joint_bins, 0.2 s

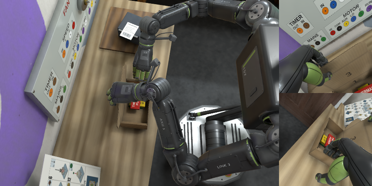R joints 38 43 -40 101 81 -74 -46, 449 -156 876, 6 1 -100, 13 99 2, 60, tips 15 10 124, 21 84 125, 4 85 125, -13 85 122, -26 84 111. L joints 54 14 -48 106 21 -92 49, 543 13 1006, 17 -11 -98, -97 13 -18, 13, tips 15 -33 124, 21 -59 125, 4 -62 125, -12 -57 122, -28 -59 109. Torso joints 433. Base. Camera 461 416 1973, 1 -39 -92, -100 -3 1

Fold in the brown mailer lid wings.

128 128 128 128 128 128 128 160 128 128 128 128 128 128 128 128 128 128 128 128 128 128 128 128 128 127 129 126 129 128 11 128 126 128 128 130 128 128 130 128 128 131 128 128 131 128 128 128 128 128
